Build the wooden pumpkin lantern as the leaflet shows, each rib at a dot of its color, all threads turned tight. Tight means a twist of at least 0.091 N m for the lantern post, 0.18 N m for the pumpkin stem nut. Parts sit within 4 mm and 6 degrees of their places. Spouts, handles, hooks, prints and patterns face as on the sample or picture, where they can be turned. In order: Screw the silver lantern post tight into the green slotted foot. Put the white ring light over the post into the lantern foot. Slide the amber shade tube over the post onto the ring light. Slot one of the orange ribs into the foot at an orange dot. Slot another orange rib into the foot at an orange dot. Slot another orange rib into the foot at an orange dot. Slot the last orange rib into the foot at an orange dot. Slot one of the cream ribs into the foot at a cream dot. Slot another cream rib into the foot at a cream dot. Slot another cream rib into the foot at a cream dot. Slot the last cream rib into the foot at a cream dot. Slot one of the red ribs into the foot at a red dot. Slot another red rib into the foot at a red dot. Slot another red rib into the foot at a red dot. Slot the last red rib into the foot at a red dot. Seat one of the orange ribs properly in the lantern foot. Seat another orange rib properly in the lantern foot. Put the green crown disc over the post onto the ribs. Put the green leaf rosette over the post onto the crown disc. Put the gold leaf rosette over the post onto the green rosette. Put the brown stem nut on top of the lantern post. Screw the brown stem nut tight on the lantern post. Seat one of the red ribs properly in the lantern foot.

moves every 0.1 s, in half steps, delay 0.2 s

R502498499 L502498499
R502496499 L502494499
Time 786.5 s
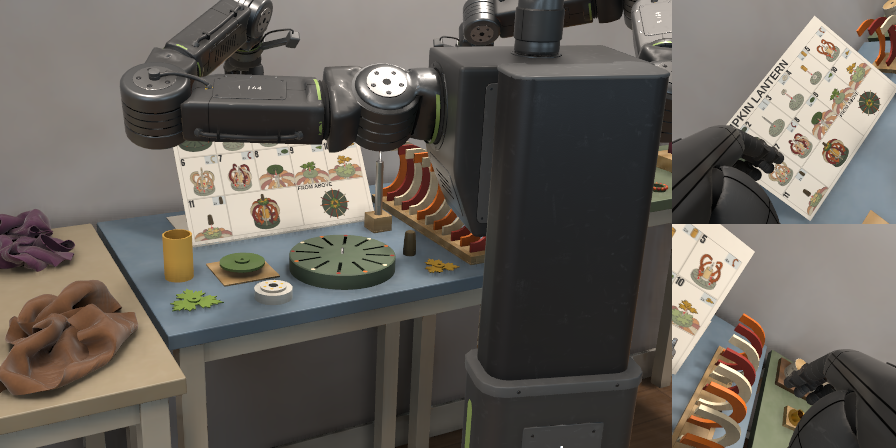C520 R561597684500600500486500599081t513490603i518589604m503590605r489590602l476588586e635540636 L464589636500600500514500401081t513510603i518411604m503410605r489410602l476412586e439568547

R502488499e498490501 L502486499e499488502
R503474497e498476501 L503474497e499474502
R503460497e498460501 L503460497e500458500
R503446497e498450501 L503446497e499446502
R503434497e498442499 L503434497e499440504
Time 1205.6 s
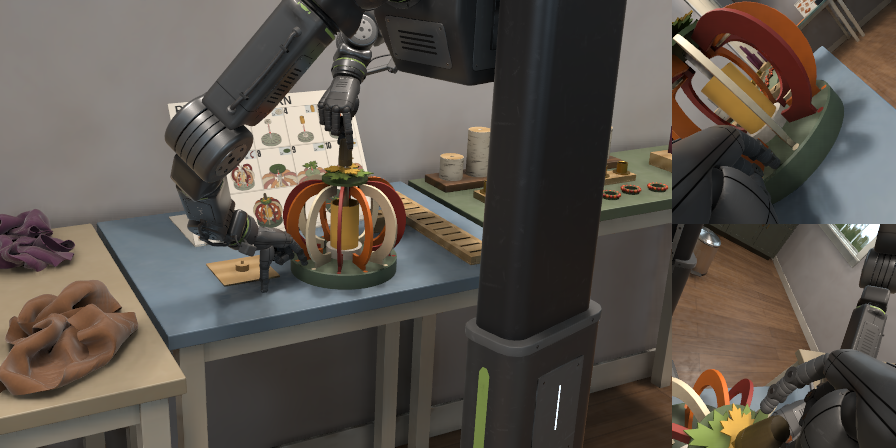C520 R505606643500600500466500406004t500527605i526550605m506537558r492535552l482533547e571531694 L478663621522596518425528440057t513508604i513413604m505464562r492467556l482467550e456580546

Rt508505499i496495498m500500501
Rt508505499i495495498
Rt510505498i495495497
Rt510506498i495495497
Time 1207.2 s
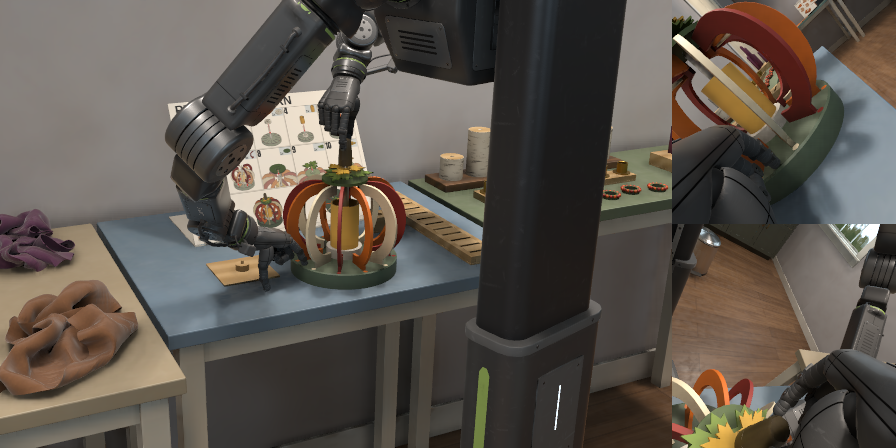C520 R505606643500600500466500406015t508519605i518557605m506537560r492535553l482533548e571531694 L478663621522596518425528440052t513503604i513413604m505464562r492467556l482467550e457580546

Rt505510499i496491498 Lt500503500
Rt507509499i494491498
Rt508505500i496494499
Ri496494498 Lt500501499
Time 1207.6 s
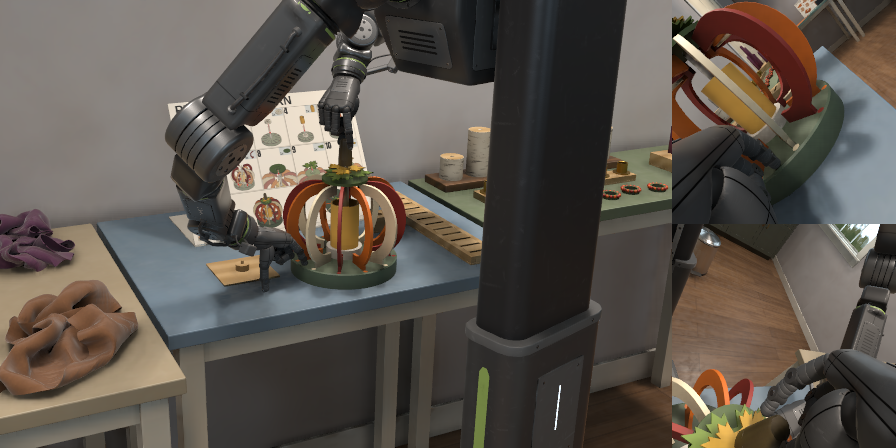C520 R505606643500600500466500406002t500528605i525549605m506537560r492535553l482533548e571531694 L478663621522596518425528440055t512506604i513414604m505464562r492467556l482467550e456580546

Rt509505499i496495498
Rt509505498i495495497
Rt510506498i494495497
Rt511506498 Lt501499500
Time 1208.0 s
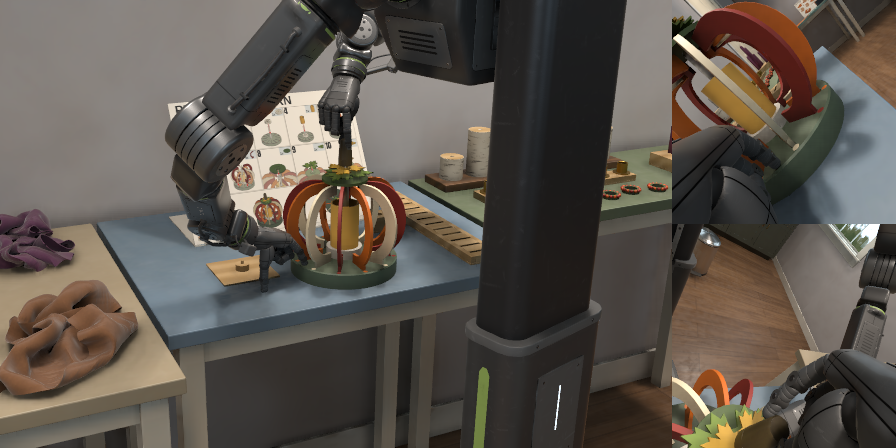C520 R505606643500600500466500406003t502527605i522549605m506537560r492535553l482533548e571531694 L478663621522596518425528440057t512508604i513413604m505464562r492467556l482467550e456580546

Rt511507498i495494498 Lt501498500
Lt501497500
Rt508509498 Lt500497501
Rt504499500i498502500 Lt500499501
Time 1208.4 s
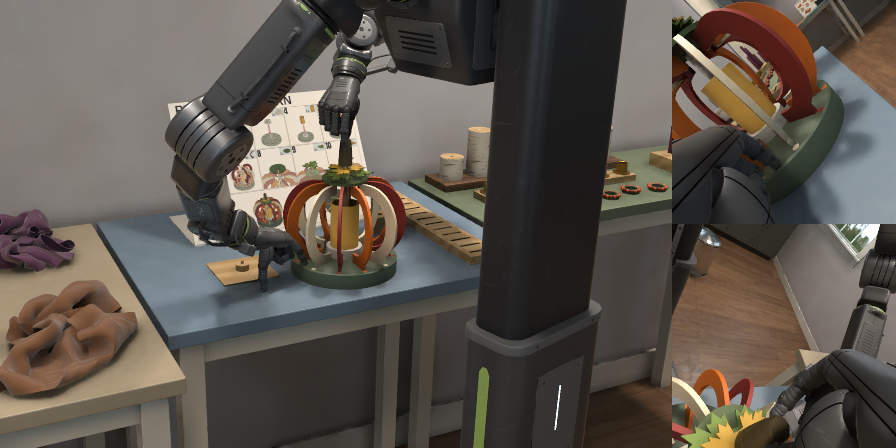C520 R505606643500600500466500406008t508524605i516552605m506537560r492535553l482533548e571531694 L478663621522596518425528440056t513508603i513413604m505464562r492467556l482467550e457580546

Rt503496500i498505500
Rt501496500 Lt499501500
Rt496497500i503504500
Rt489500500i509500500
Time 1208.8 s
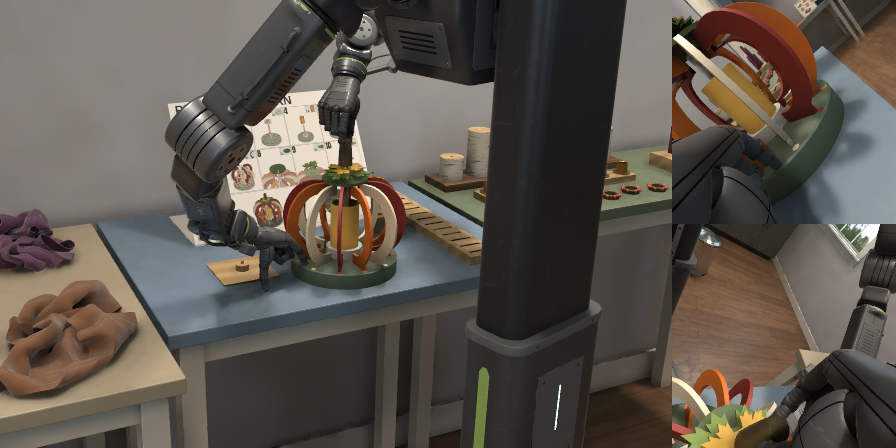C520 R505606643500600500466500406012t514522605i513555605m506537560r492535553l482533548e571531694 L478663621522596518425528440054t513505604i513414604m505464562r492467556l482467550e456580546

Rt486505500i513496500 Lt499502499
Rt488507500i512494500
Rt495508499i505493499 Lt500501499
Rt503509499i498491498
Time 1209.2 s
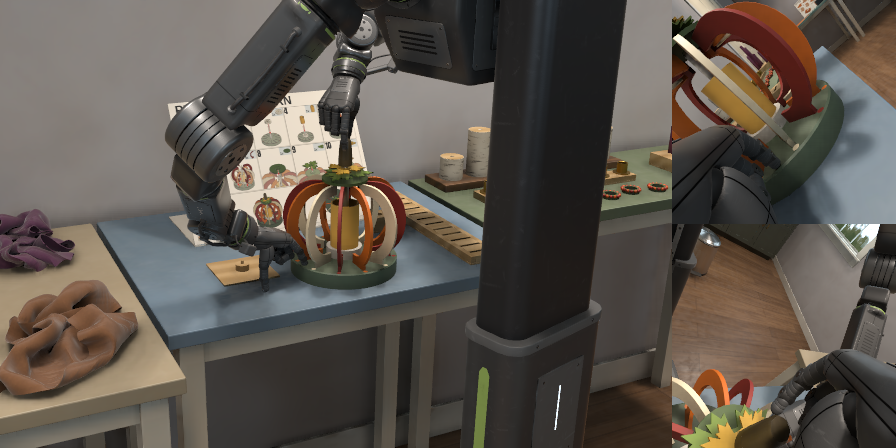C520 R505606643500600500466500406014t505520605i521557605m506537560r492535553l482533548e571531694 L478663621522596518425528440055t513506604i513413604m505464562r492467556l482467550e456580546

Rt507510499i494490498 Lt500499500
Rt508506500 Lt500500501i502515503
Rt508505500
Rt508505499i496495498
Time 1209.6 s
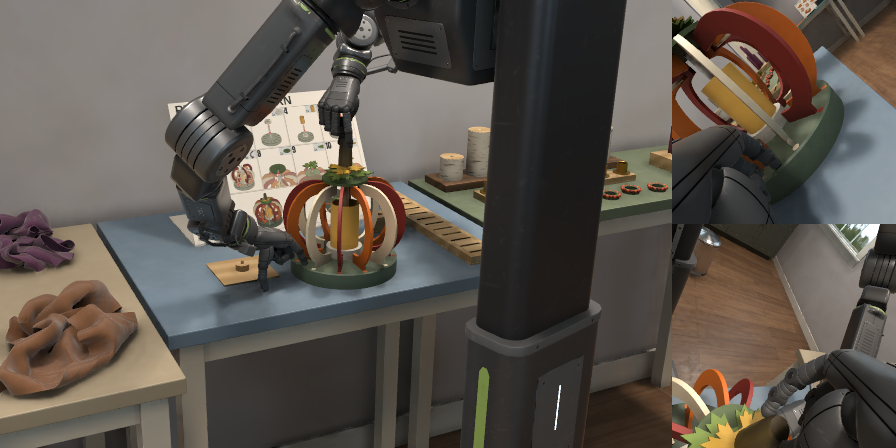C520 R505606643500600500466500406002t501528605i525549604m506537560r492535553l482533548e571531694 L478663621522596518425528440055t513506603i513413604m505464562r492467556l482467550e457580546

Rt509505499i495495498 Lt500501500
Rt510505498i495495497 Li501515503
Rt510506498i494495497
Rt511507498i495494497
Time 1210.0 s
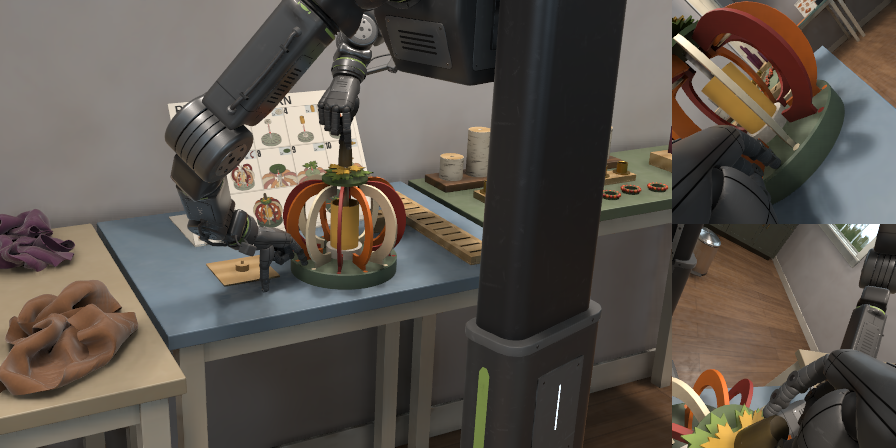C520 R505606643500600500466500406004t503527605i522550605m506537560r492535553l482533548e571531694 L478663621522596518425528440055t513506604i513414604m505464562r492467556l482467550e456580546

Rt510508498i495494498 Lt500502499
Rt509509498
Rt505500500i497501500 Lt500501499
Rt503497500i498504500
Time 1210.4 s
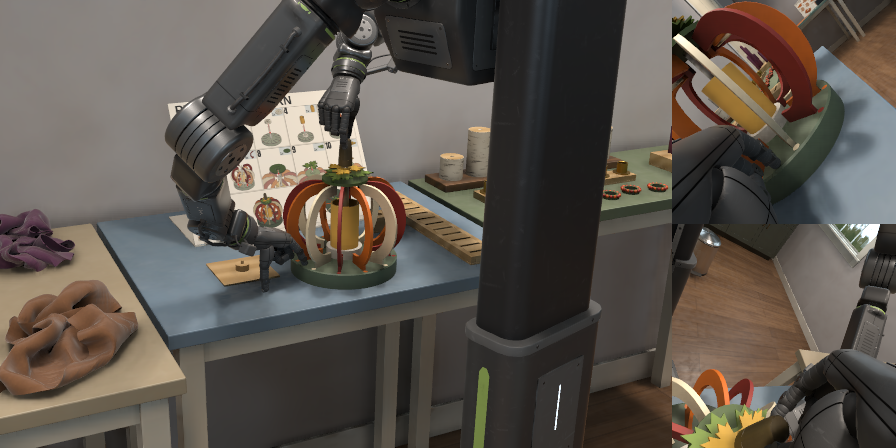C520 R505606643500600500466500406008t508524605i516552605m506537560r492535553l482533548e571531694 L478663621522596518425528440055t513506604i513414604m505464562r492467556l482467550e456580546

Rt502496500i499505500 Lt500499500
Rt498497500i501504500
Rt492499500i507501500 Lt500497500
Rt487503500i512497500 Lt501496501
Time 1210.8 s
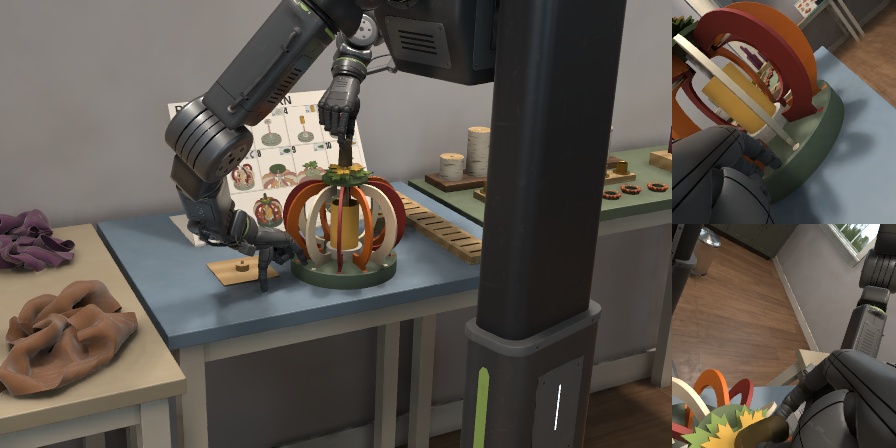C520 R505606643500600500466500406013t514521605i512556605m506537560r492535553l482533548e571531694 L478663621522596518425528440056t513507603i513413604m505464562r492467556l482467550e457580546

Rt486506500i513494500
Rt492507500i507493500 Lt500501501
Rt500509499i501492499 Lt500502500
Rt506510499i495491498 Lt500503500
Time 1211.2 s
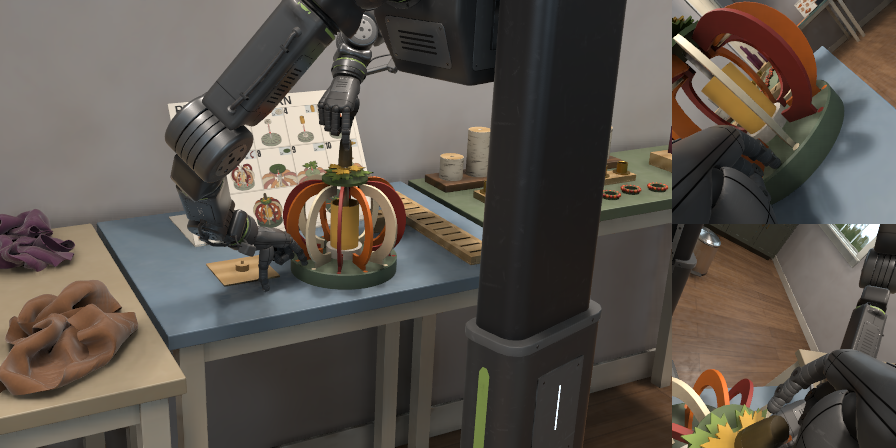C520 R505606643500600500466500406012t502522605i524555605m506537560r492535553l482533548e571531694 L478663621522596518425528440053t513504604i513413604m505464562r492467556l482467550e457580546

Rt508510499i495491498
Rt508505499i496494498 Lt500503499
Ri496494498
Rt509505499i495495497
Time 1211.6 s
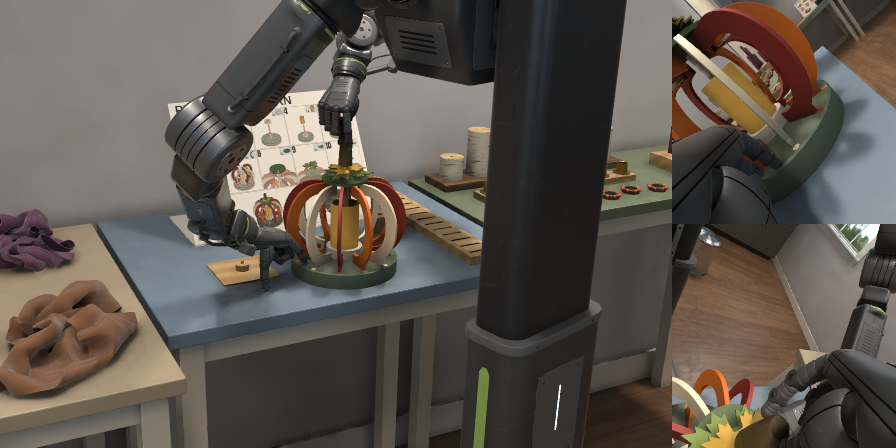C520 R505606643500600500466500406002t501529605i524549605m506537560r492535553l482533548e571531694 L478663621522596518425528440055t513506604i513414604m505464562r492467556l482467550e456580546

Rt510505499i495495498 Lt500501499
Rt510506499i494495498 Lt499500500i501515503
Rt511506498i494495497 Lt500499500
Rt511507498i495494497 Lt500497500
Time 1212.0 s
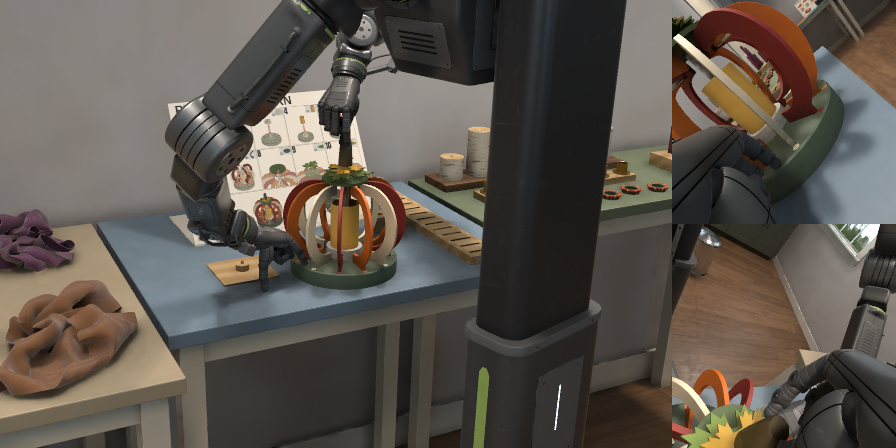C520 R505606643500600500466500406005t503527605i521550605m506537560r492535553l482533548e571531694 L478663621522596518425528440056t513507604i513413604m505464562r492467556l482467550e456580546

Ri497493498 Lt500496501
R502500499t508509498 Lt500496501
Rt505498500i499503500
Rt504496500i499506500
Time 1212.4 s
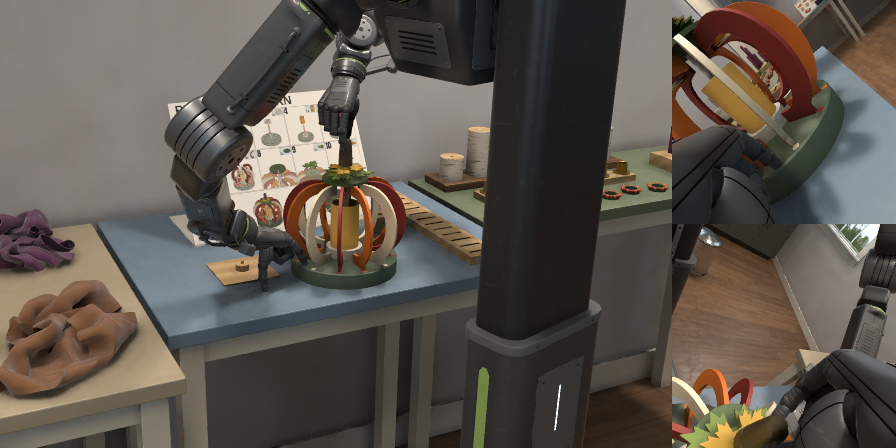C520 R505606643500600500466500406009t510524605i514553605m506537560r492535553l482533548e571531694 L478663621522596518425528440054t513505604i513413604m505464562r492467556l482467550e456580546

Rt502496500
Rt496498500i504503500
Rt489501500i510498500
Rt486505500i513495500 Li501515503
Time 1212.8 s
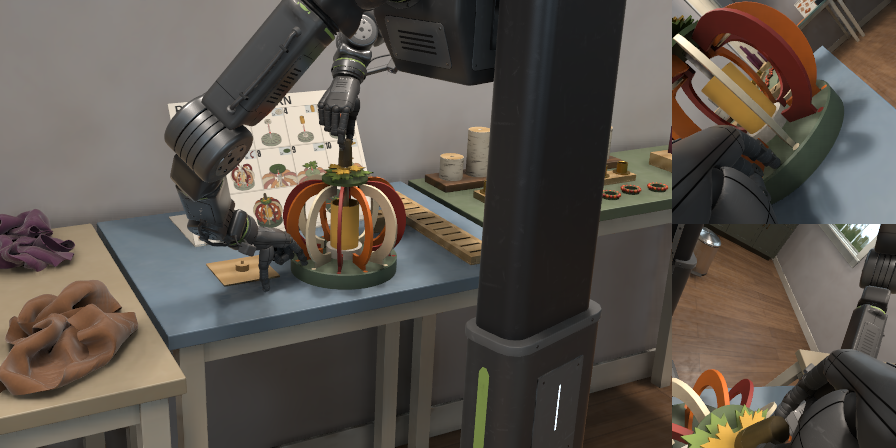C520 R505606643500600500466500406015t514520605i513557605m506537560r492535553l482533548e571531694 L478663621522596518425528440052t513503604i513413604m505464562r492467556l482467550e456580546

Rt489507500i510493500
Rt496508499i503493499
Rt504510499i497491498
Rt507510499i494490498
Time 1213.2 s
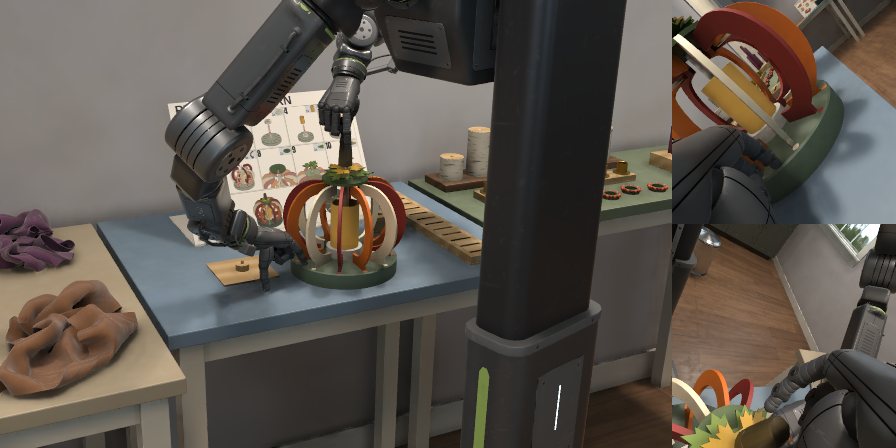C520 R505606643500600500466500406010t500523605i526554605m506537560r492535553l482533548e571531694 L478663621522596518425528440052t513503604i513413604m505464562r492467556l482467550e456580546

Rt508506500i495494499
Rt508505500
Ri496495498
Rt509505498i496495497
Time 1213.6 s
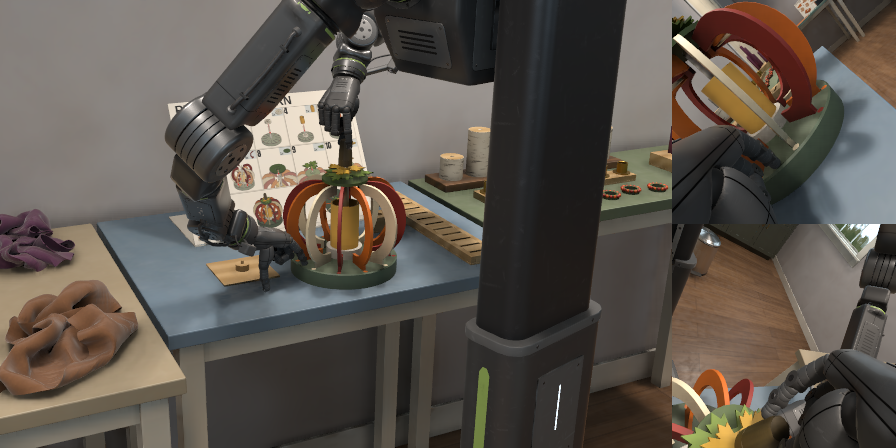C520 R505606643500600500466500406002t501528605i523548605m506537560r492535553l482533548e571531694 L478663621522596518425528440052t513503604i513413604m505464562r492467556l482467550e456580546

Rt510506498i495495497
Rt511506498i495495498
Rt511507498i495494498 Lt501500500
R502500501i496494498
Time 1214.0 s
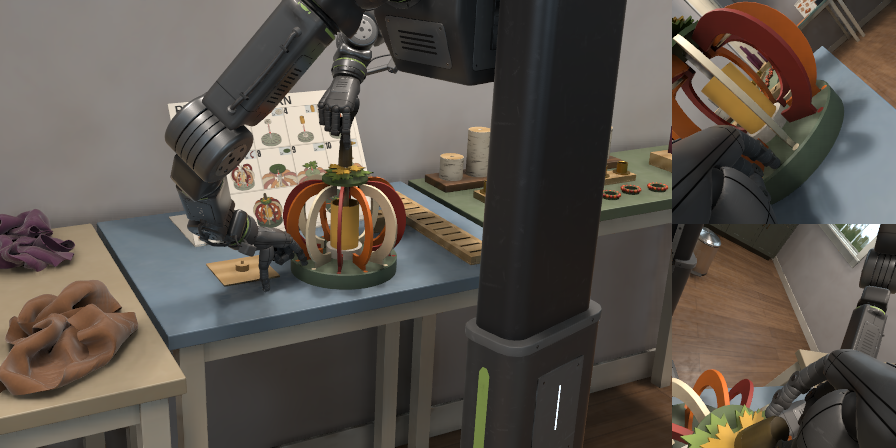C520 R505606643500600500466500406006t504526605i520550605m506537560r492535553l482533548e571531694 L478663621522596518425528440052t513503604i513413604m505464562r492467556l482467550e456580546

Rt508509498
Rt505500500i498502500
Rt504497500i499505500
Rt503496500i499506500
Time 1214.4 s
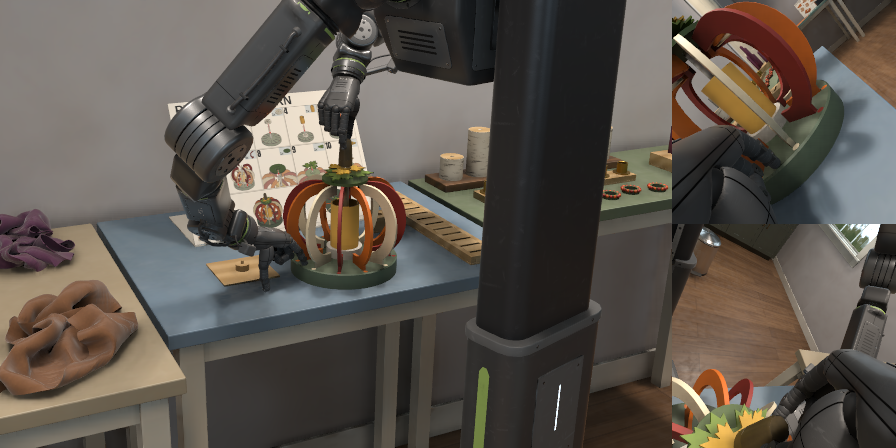C520 R505606643500600500466500406009t511523605i514552605m506537560r492535553l482533548e571531694 L478663621522596518425528440052t513503604i513413604m505464562r492467556l482467550e456580546

Rt498497500i502504500
Rt491500500i508501500
Rt485504500i512496500
Rt486506500i512494500
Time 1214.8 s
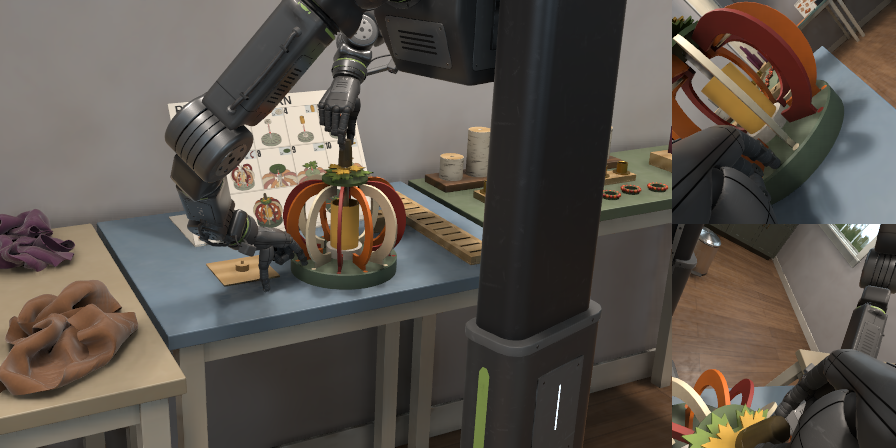C520 R505606643500600500466500406015t514520605i513558605m506537560r492535553l482533548e571531694 L478663621522596518425528440052t513503604i513413604m505464562r492467556l482467550e456580546

Rt493508499i506493499
Rt501509499i499491499
Rt507510499i495490498
Rt509506500i495492499
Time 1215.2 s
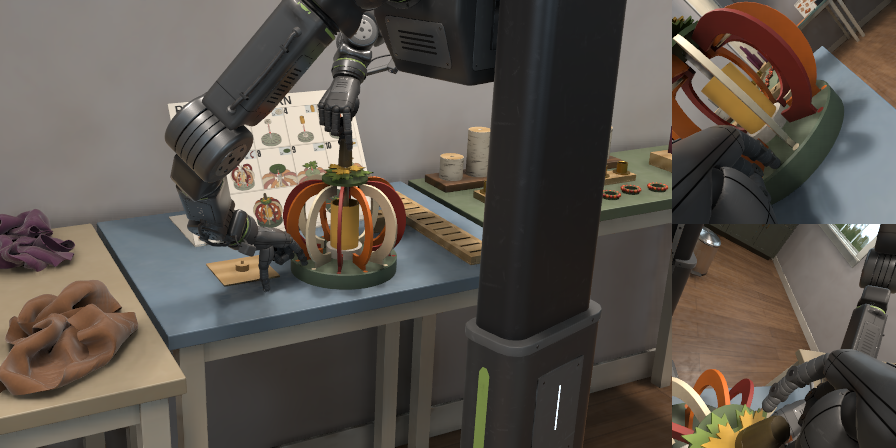C520 R505606643500600500466500406008t499524605i527553605m506537560r492535553l482533548e571531694 L478663621522596518425528440052t513503604i513413604m505464562r492467556l482467550e456580546

Ri496495498
Rt508505499i496495498
Rt508505499i495495498
Rt510505498i495495497
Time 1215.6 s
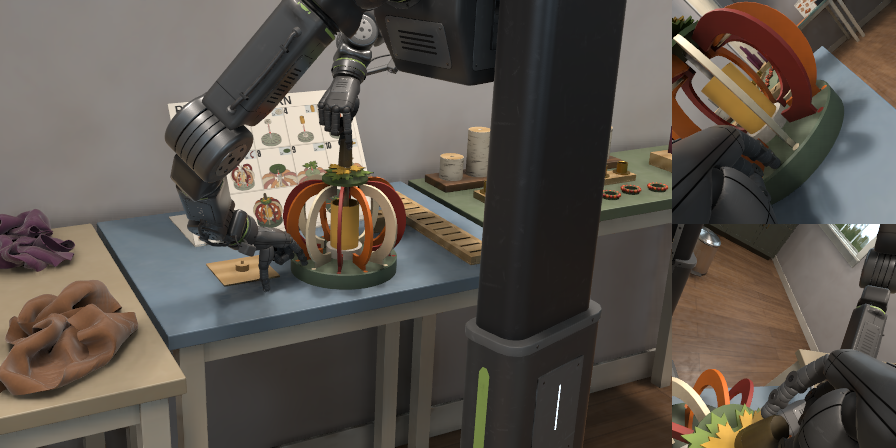C520 R505606643500600500466500406002t502528605i524548605m506537560r492535553l482533548e571531694 L478663621522596518425528440052t513503604i513413604m505464562r492467556l482467550e456580546

Rt510506498i494495497
Rt511507498i495495497 Lt500500499
Rt510508498i495494498
Rt509509498 Lt500501500
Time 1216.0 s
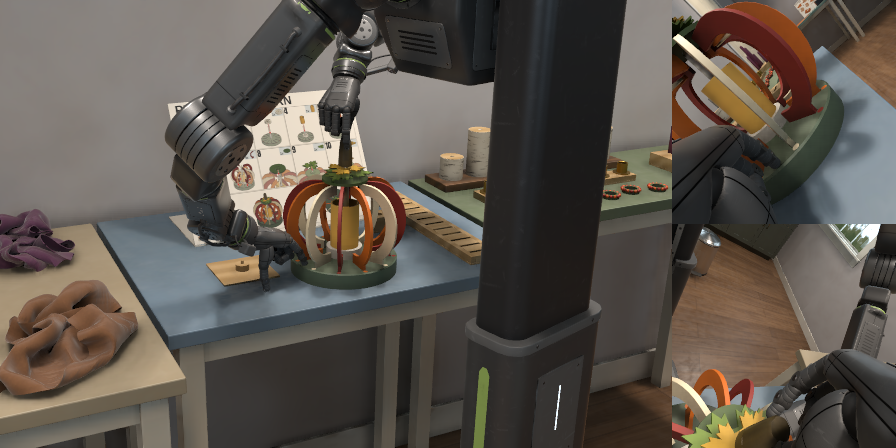C520 R505606643500600500466500406006t505525605i519551605m506537560r492535553l482533548e571531694 L478663621522596518425528440052t513503604i513413604m505464562r492467556l482467550e456580546

Rt506500500i497501500 Lt499503501
Rt504498500i498503500 Lt499503501
Rt503496500i499505500 Lt499503500
Rt500497500i501504500 Lt500503499
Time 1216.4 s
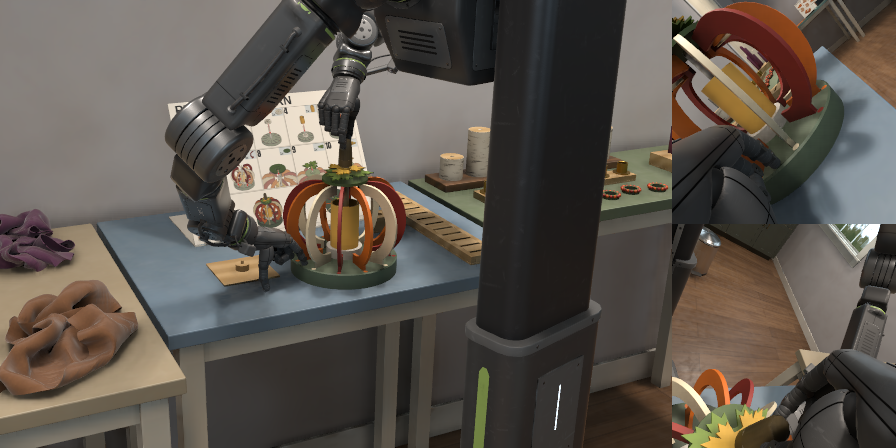C520 R505606643500600500466500406010t512523605i513553605m506537560r492535553l482533548e571531694 L478663621522596518425528440053t513504604i513414604m505464562r492467556l482467550e457580546

Rt494498500i506502500 Lt500501500
Rt487502500i511498500
Rt486506500i513495500
Rt490507500i508493500
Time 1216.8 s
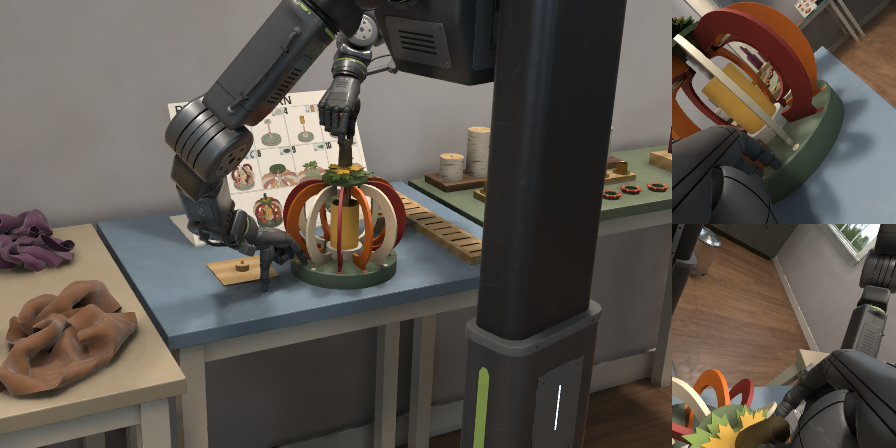C520 R505606643500600500466500406015t513520605i514558605m506537560r492535553l482533548e571531694 L478663621522596518425528440056t512507604i513414604m505464562r492467556l482467550e457580546

Rt498508499i502492499
Rt505510499i496491498
Rt508510499i495490498
Rt508506500i496494499 Lt501501500
